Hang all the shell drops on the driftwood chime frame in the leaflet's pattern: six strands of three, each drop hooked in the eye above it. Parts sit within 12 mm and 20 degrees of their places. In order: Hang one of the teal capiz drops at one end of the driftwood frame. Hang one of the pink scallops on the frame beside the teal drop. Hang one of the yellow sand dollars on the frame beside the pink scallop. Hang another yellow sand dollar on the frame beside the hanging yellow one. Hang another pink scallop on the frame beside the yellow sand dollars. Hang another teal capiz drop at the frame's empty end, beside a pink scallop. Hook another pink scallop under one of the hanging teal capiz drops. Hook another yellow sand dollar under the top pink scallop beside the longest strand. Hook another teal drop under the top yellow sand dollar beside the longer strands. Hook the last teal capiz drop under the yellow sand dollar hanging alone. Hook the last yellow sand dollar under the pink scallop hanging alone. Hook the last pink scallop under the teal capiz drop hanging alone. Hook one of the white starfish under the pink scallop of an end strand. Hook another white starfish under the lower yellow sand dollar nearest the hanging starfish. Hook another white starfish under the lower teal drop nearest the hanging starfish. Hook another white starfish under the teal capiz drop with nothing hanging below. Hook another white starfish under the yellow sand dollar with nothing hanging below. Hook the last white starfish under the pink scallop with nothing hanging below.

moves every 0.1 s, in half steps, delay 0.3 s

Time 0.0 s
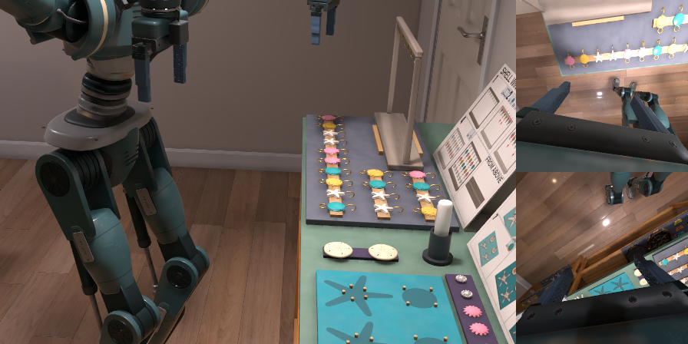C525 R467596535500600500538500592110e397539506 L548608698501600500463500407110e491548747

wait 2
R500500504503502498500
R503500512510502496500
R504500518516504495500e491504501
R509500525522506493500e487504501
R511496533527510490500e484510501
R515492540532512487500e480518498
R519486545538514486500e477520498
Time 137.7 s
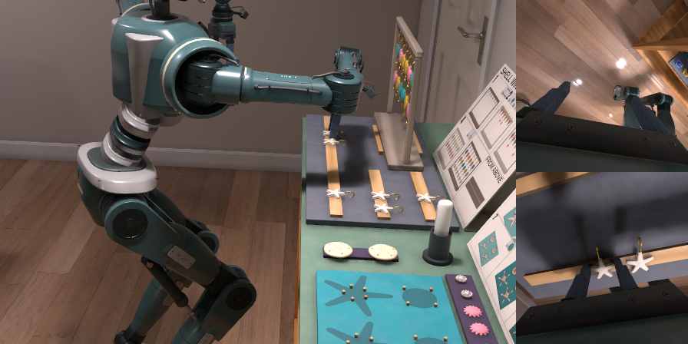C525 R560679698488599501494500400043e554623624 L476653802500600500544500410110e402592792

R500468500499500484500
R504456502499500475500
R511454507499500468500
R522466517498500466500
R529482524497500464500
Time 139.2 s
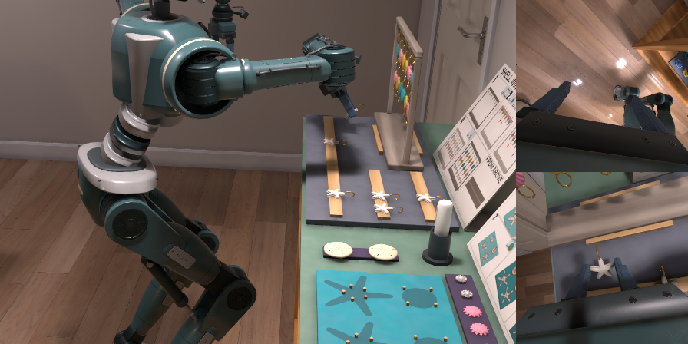C525 R577666711556583497495500400043e551610639 L476653802500600500544500410110e402592792

R534492528498500466500
R532492529498500463500
R532490529499500465500
R532490529499500465500
R531490528499500465500
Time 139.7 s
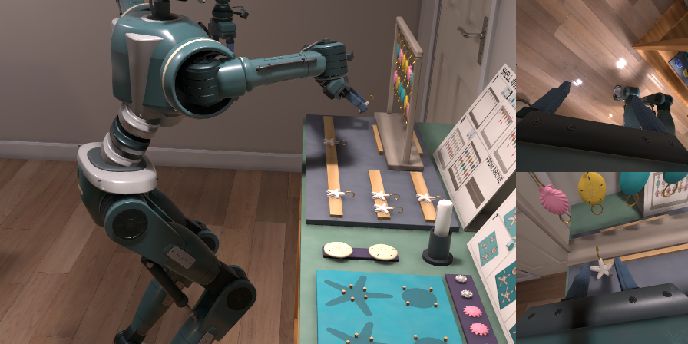C525 R586663719581559496495499400043e548611650 L476653802500600500544500410110e402592792

R531490528499500465500
R535490523498500466500
R536494516498500471500
R531496509500500481500
R524498501499500491500
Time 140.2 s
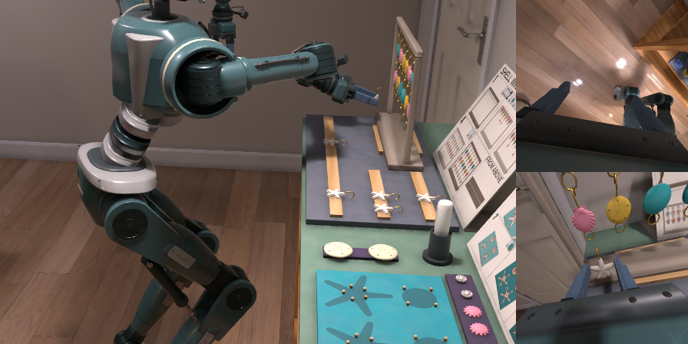C525 R596660728597525495495500400043e541617663 L476653802500600500544500410110e402592792

R513500499500498496500
hold
R500500500
hold
hold
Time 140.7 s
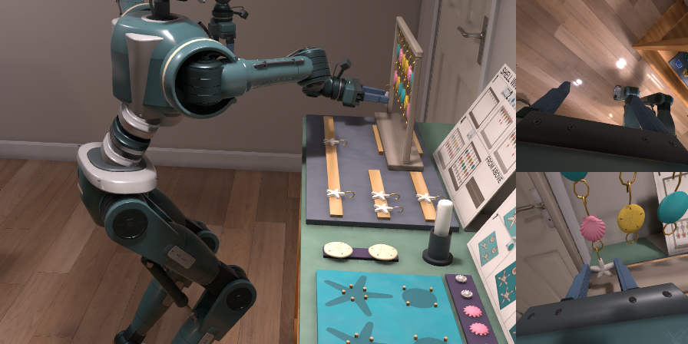C525 R602659729599512495495500400043e539619665 L476653802500600500544500410110e402592792

R507498500e498494504
R514498500
R517498501
R516502499
R515504498
R512508500
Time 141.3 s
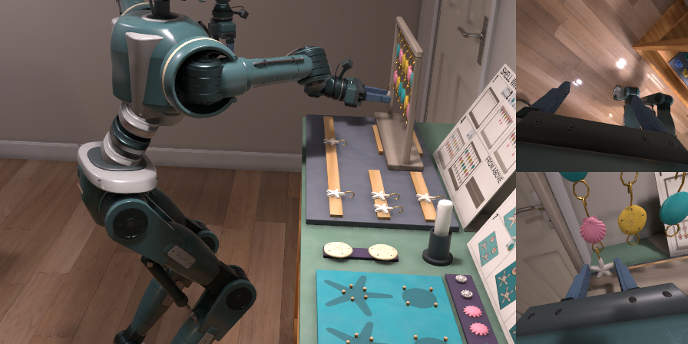C525 R604659729599512495495500400043e539619665 L476653802500600500544500410110e402592792

R504510500
R500514500
R500512500
R498508501
hold
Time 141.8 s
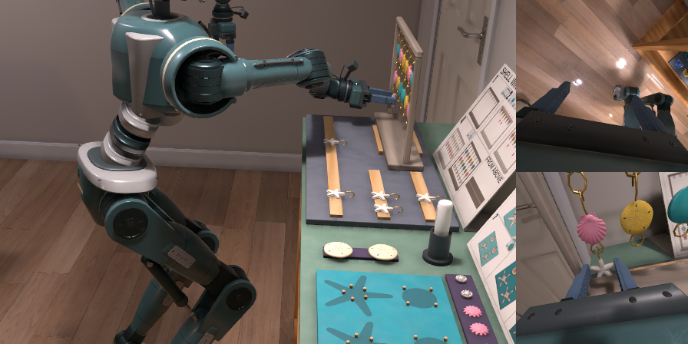C525 R607660729599512495495500400043e539621666 L476653802500600500544500410110e402592792

hold
hold
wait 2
R500500500500500500510
R500500500500500500505
hold
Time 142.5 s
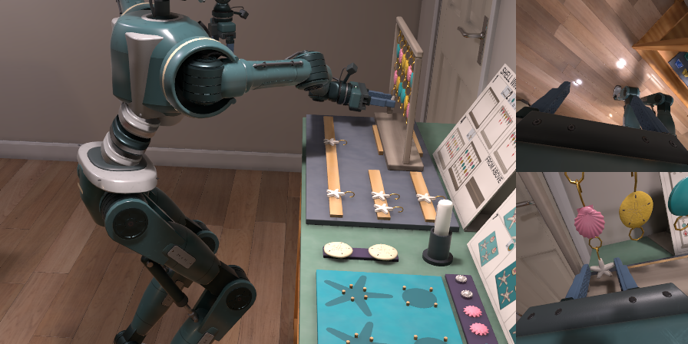C525 R607662729599512496496500400043e538622666 L476653802500600500544500410110e402592792

hold
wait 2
R484500501501500509500
R467500499502500518500
R455500492501500528500
R451506486501500535500
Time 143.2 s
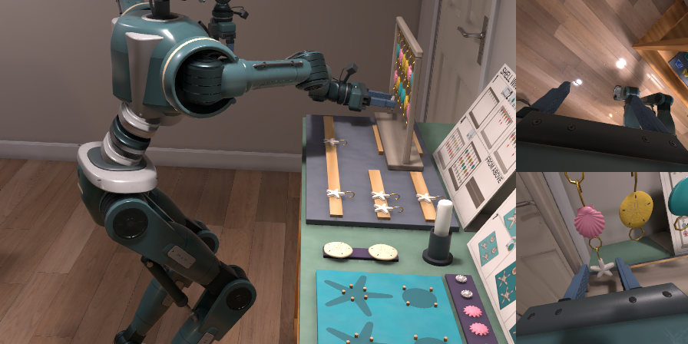C525 R607662729599513495495500400048e539621665 L476653802500600500544500410110e402592792

R457506473502500537500
R464508461502500537500
R467508455502500537500e527474445
R465508456500500538503
R466508457500500538500
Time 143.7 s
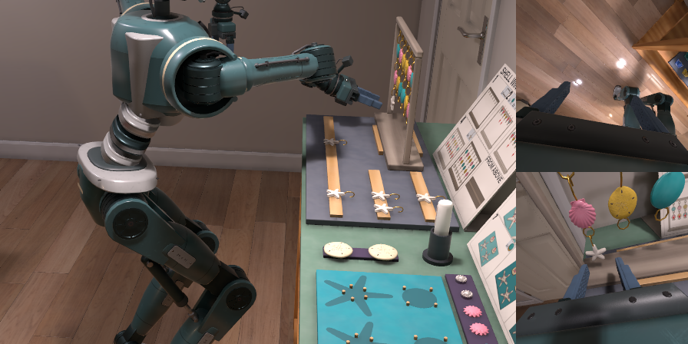C525 R596663726592538496496500400048e544615658 L476653802500600500544500410110e402592792

R465508456502500537500
R465508456502500537500
R464508457501500539500
R464508457501500539500
R465508456502500537503
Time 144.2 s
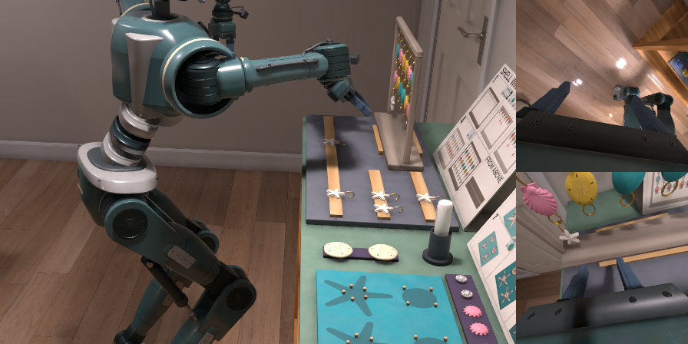C525 R586666714574568497496500400051e550610643 L476653802500600500544500410110e402592792

R464506457502500537500
R464506457500500538500
R463504455500500538500
R463504455500500538500e502504454
R464504457502500537500e500502455
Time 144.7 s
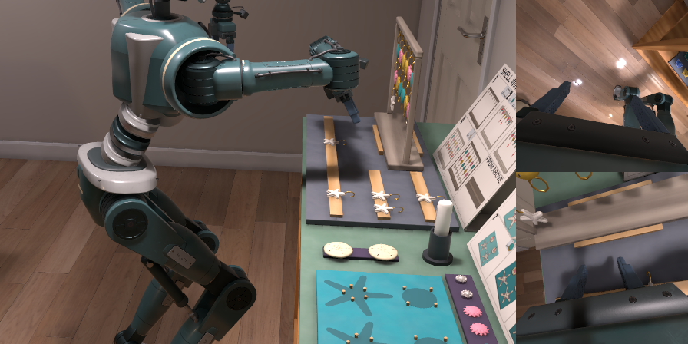C525 R576668702545589499496501400054e553611628 L476653802500600500544500410110e402592792

R463502459502500537500
R464502457500500538500
R465502458502500537500
R473502467501500528500
R479500478500500519500
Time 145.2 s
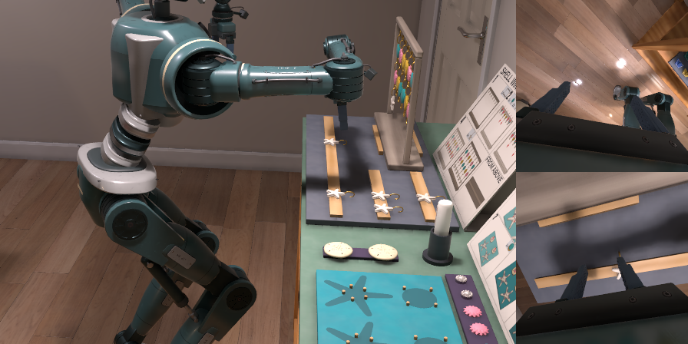C525 R566669690511599500496500400054e554613616 L476653802500600500544500410110e402592792

R488500489500500512500
hold
hold
hold
hold
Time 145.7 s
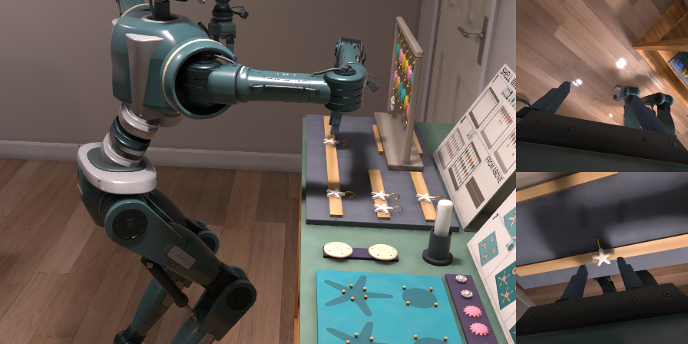C525 R559669682487599501495501400054e553616608 L476653802500600500544500410110e402592792

R503520501
R503538501500502500500
R500538500
R500530500
R500522500
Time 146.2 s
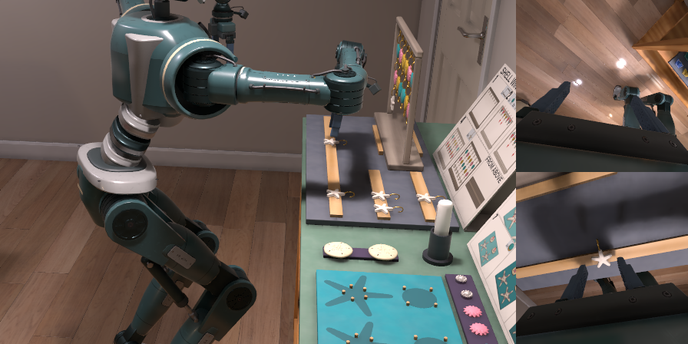C525 R559673682487599501495500400054e553618608 L476653802500600500544500410110e402592792

R500518500
R500510500
hold
hold
R500502500500500500482
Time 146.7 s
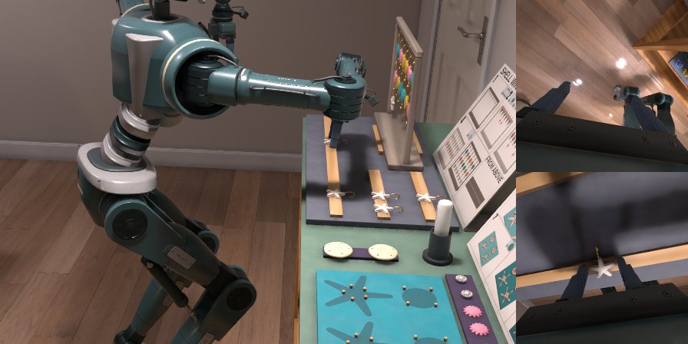C525 R559678682488599501495500400054e553620608 L476653802500600500544500410110e402592792

hold
hold
R501502502
hold
R500502500500500500492
hold
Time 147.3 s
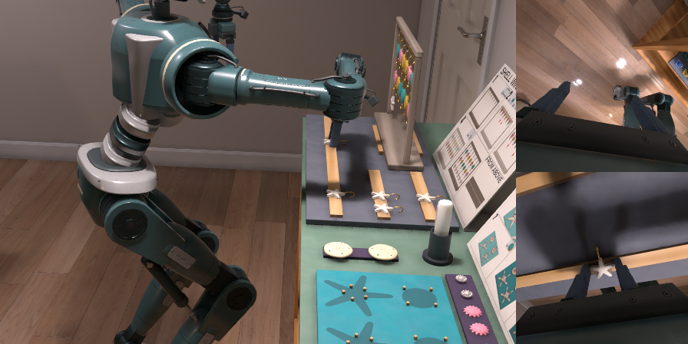C525 R559679682488599501495500400043e553620608 L476653802500600500544500410110e402592792

hold
R500486500500500493500
R500470500499500484500
R505456504499500475500
R510452508499500468500e501462506
R519466516499500465500e502466518
R529484524498500466500e502474527
R534494528498500466500e502484534
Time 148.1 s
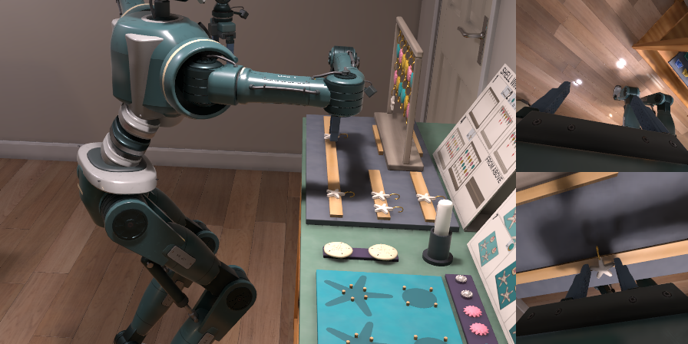C525 R560673683499600500495500400043e553617608 L476653802500600500544500410110e402592792

R538494531498500463500e502490534
R538494531498500463500
R535494530499500465500
R535494530499500465500
R537494529499502465500
